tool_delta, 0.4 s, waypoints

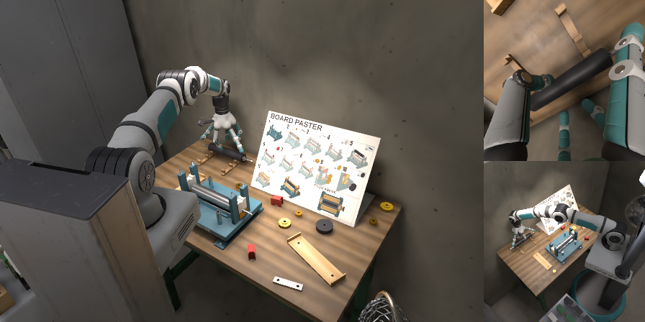R -137 763 1287, 0 100 -1, 61 0 79, 64, tips 0 -40 147, 111 -36 131, 24 33 147, -23 32 147, -113 -36 129. Base. Camera 841, -5 56 83, 100 9 0

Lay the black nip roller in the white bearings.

R504499547500500501501t500499500i503499497m501501500r500500500l500500500 B500500500
